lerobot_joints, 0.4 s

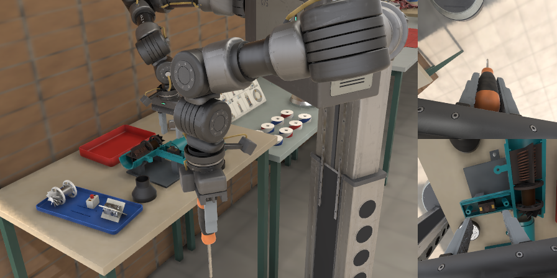R joints 90 53 -126 136 -63 -25 -42, 319 -331 148, 0 1 -100, 49 -87 0, 52. L joints 109 45 -119 115 -70 6 147, 470 320 273, -1 -1 -100, 19 98 -1, 29. Torso joints 887. Base. Camera 739 986 791, -35 -83 -44, -91 40 -4
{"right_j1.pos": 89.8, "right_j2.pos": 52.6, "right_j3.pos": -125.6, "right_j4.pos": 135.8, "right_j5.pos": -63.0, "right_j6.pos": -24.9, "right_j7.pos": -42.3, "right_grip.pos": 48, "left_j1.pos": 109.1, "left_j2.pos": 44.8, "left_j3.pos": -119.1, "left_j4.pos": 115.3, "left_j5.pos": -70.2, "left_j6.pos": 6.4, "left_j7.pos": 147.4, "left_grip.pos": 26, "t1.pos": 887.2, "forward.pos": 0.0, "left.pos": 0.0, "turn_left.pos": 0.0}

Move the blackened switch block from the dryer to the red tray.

{"right_j1.pos": 89.2, "right_j2.pos": 52.5, "right_j3.pos": -125.6, "right_j4.pos": 135.3, "right_j5.pos": -62.7, "right_j6.pos": -25.2, "right_j7.pos": -42.7, "right_grip.pos": 41, "left_j1.pos": 109.2, "left_j2.pos": 44.7, "left_j3.pos": -119.1, "left_j4.pos": 115.3, "left_j5.pos": -70.2, "left_j6.pos": 6.4, "left_j7.pos": 147.4, "left_grip.pos": 0, "t1.pos": 887.2, "forward.pos": 0.0, "left.pos": 0.0, "turn_left.pos": 0.0}
